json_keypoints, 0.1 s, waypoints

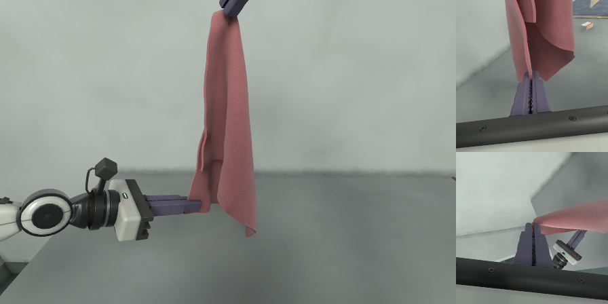R 557 -30 791, 57 51 -65, -48 -43 -76, 3. L 551 53 414, 47 -79 -39, -86 -51 0, 3. Base. Head -3 29. Camera 161 -4 756, 88 -4 -48, -5 -100 0
{"right": {"points": [489.5, -91.2, 868.7, 562.8, -24.9, 799.8, 551.8, -34.6, 782.6]}, "left": {"points": [494.2, 147.6, 460.6, 540.8, 46.8, 413.5, 560.7, 58.6, 413.6]}, "base": [0.0, 0.0, 0.000], "head": [-0.049, 0.498]}

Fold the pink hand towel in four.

{"right": {"points": [487.2, -99.3, 860.1, 558.0, -31.6, 790.0, 549.8, -42.2, 774.5]}, "left": {"points": [494.3, 159.4, 467.5, 540.7, 59.7, 418.5, 558.0, 69.7, 418.6]}, "base": [0.1, 0.0, 0.000], "head": [-0.055, 0.503]}
